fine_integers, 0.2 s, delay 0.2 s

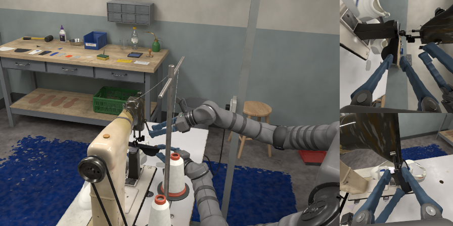R 776 -137 1017, 81 35 -47, 40 -92 0, 34. L 745 -144 925, 95 -29 -11, 4 -23 97, 22. Camera 51 833 1713, 50 -74 -45, -82 -57 4
77648,-13656,101742,-24786,-5140,-14848,3382,74455,-14364,92478,15566,9159,10956,2193

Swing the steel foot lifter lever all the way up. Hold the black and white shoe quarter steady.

79518,-12867,100627,-24791,-5114,-14894,3364,76558,-15056,92223,15593,9150,10920,2146
